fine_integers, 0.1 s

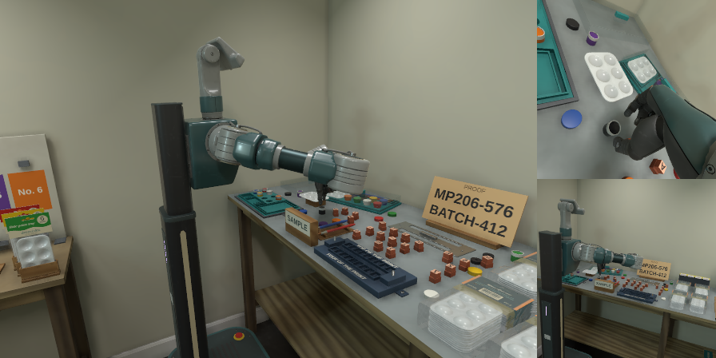R 471 -35 64, -1 0 -100, 77 64 0, 23, tips 15 20 124, 15 74 125, 6 43 74, -10 40 66, -21 39 60. Base. Camera -270 -1091 488, 42 87 -25, 90 -44 -4
47074,-3484,6372,-13256,-28384,-3,2326,1474,2020,12414,1489,7352,12487,632,4342,7390,-956,4025,6595,-2106,3912,5990,0,0,0

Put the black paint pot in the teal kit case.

47128,-3431,5806,-13269,-28414,-36,2296,1494,2045,12418,1480,7324,12486,629,4354,7413,-960,3986,6538,-2087,3908,5998,-15,16,-1
